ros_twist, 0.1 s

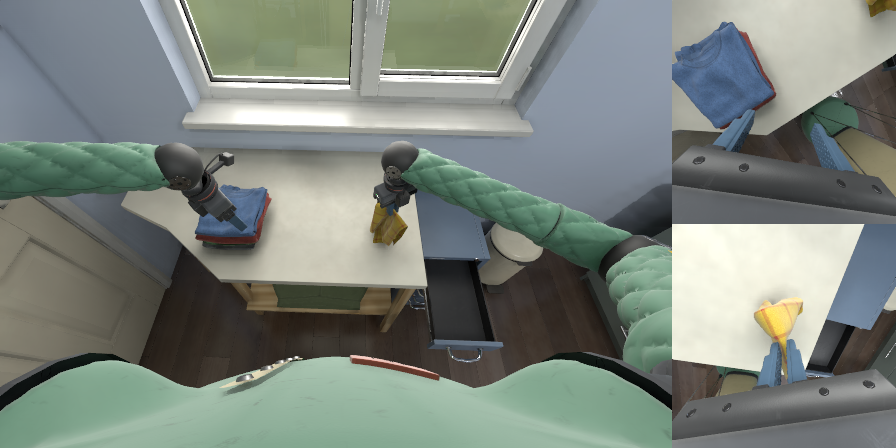R 624 -167 937, 2 -8 -100, 43 -90 9, 9. L 541 263 1029, 13 -17 -98, -73 -68 2, 79. Base. Head 0 57. Camera 132 2 1638, 53 0 -85, 0 -100 0

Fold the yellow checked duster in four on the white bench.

right_twist: {linear: {x: -0.036, y: -0.157, z: 0.008}, angular: {x: 0.04, y: -0.01, z: 0.66}}
right_gripper: {position: 0.005}
left_twist: {linear: {x: 0.000, y: 0.000, z: 0.000}, angular: {x: 0.00, y: 0.00, z: 0.00}}
left_gripper: {position: 0.079}
cmd_vel: {linear: {x: 0.000, y: 0.000}, angular: {z: 0.00}}
head: {pan: 0.00, tilt: 0.00}
